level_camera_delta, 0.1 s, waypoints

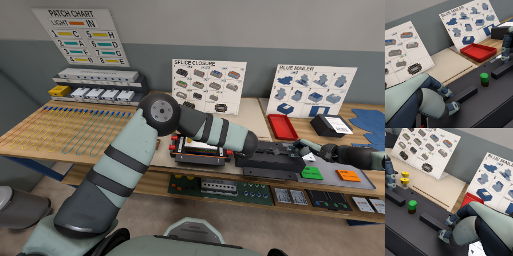R 419 493 285, -45 89 4, 11 1 99, 2, tips 13 28 104, 13 48 105, 6 37 53, -8 35 48. L 259 492 302, 45 89 -5, -11 0 -99, 2, tips 13 -28 104, 13 -48 105, 6 -37 55, -8 -34 49. Base. Head 6 49. Camera 582, 0 75 66, 100 0 0

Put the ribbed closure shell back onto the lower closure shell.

R499454500500500500498t503525489i504477489m500500500r500500500 L500456500501501500498t503476489i505524488m500499498r500499499 B500500500 E501500
